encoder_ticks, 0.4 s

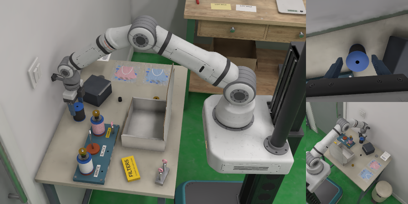R joints 11 58 71 0 51 3, 721 -124 70, 0 0 -100, -24 -97 0, 72. Torso joints 596. Base. Camera 361 985 1182, 1 -72 -70, -100 -2 0
2169,2709,2851,2049,2632,2087,72,596,0,0,2048

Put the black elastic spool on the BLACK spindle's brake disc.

2170,2717,2850,2049,2625,2086,72,596,0,0,2048
